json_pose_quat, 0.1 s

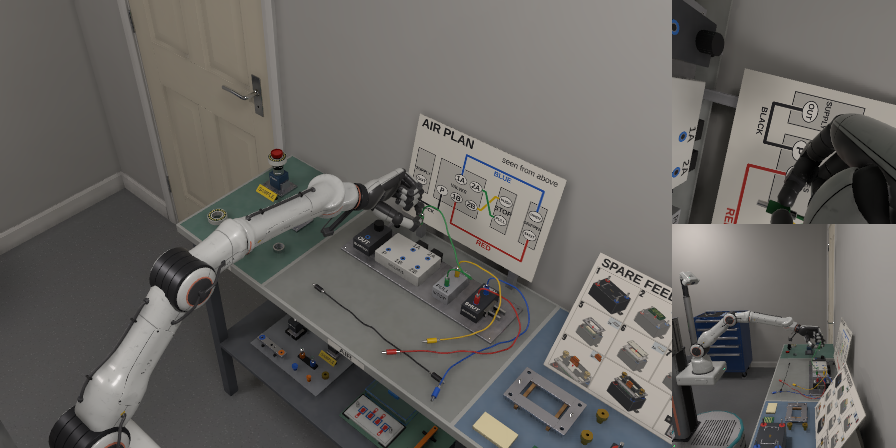R 964 -126 193, 41 -79 -46, 89 47 0, 0, tips 25 51 154, 27 77 156, 10 64 89, -14 61 80, -31 60 72. Base. Camera -125 -820 1307, 55 50 -66, 67 -75 -1
{"arm": {"position": [0.964, -0.126, 0.193], "rotation": [0.445, 0.441, 0.731, -0.270], "gripper": 0.000, "thumb": [0.025, 0.051, 0.154], "index": [0.027, 0.077, 0.156], "middle": [0.010, 0.064, 0.089], "ring": [-0.014, 0.061, 0.080], "little": [-0.031, 0.060, 0.072]}, "base": [0.000, 0.000, 0.000]}

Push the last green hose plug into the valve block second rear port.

{"arm": {"position": [0.986, -0.139, 0.161], "rotation": [0.477, 0.424, 0.714, -0.289], "gripper": 0.001, "thumb": [0.026, 0.062, 0.149], "index": [0.028, 0.068, 0.151], "ring": [-0.014, 0.060, 0.080], "little": [-0.030, 0.059, 0.072]}}
